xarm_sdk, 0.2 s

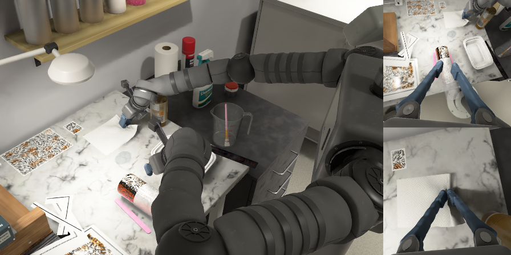R 799 -224 67, 48 -15 -86, -30 -95 0, 1. L 501 129 287, 49 -38 -79, -61 -79 0, 22. Camera 201 778 1047, 23 -72 -65, -93 -35 6
right.set_servo_cartesian([799.2, -224.2, 67.4, -179.9, -30.2, -17.7])
right.set_gripper_position(10)
left.set_servo_cartesian([501.2, 129.4, 287.0, 179.9, -38.0, -37.8])
left.set_gripper_position(151)

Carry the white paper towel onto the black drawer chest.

right.set_servo_cartesian([798.5, -223.5, 68.5, -179.9, -30.0, -17.8])
right.set_gripper_position(0)
left.set_servo_cartesian([501.4, 129.4, 286.9, 179.9, -38.0, -37.8])
